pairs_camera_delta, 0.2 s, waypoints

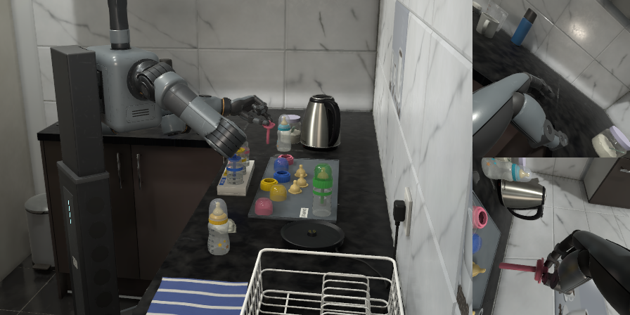R 107 -130 2014, 85 49 -21, 50 -60 62, 1, tips 17 34 123, 25 59 124, 6 45 65, -13 42 58. L -99 -141 2375, 91 13 39, 34 29 -89, 68, tips 16 -4 124, 27 -88 125, 6 -89 125, -13 -40 67. Base. Camera 727, -1 -95 -32

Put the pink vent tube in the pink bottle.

R: position x=-70 y=-21 z=+35 rotation rx=-0.1 ry=+1.8 rz=-2.5 grip=-1 thumb thumb_x=+2 thumb_y=+10 thumb_z=-3 index index_x=-1 index_y=-8 index_z=-2 middle middle_x=+0 middle_y=+0 middle_z=-1 ring ring_x=+0 ring_y=+0 ring_z=-2 | L: position x=+1 y=+0 z=+1 grip=+1 thumb thumb_x=+0 thumb_y=+0 thumb_z=+0 index index_x=+0 index_y=+0 index_z=+0 middle middle_x=+0 middle_y=+0 middle_z=+0 ring ring_x=+0 ring_y=+0 ring_z=-1 | base forward=+0 left=+0 turn_left=-0.1
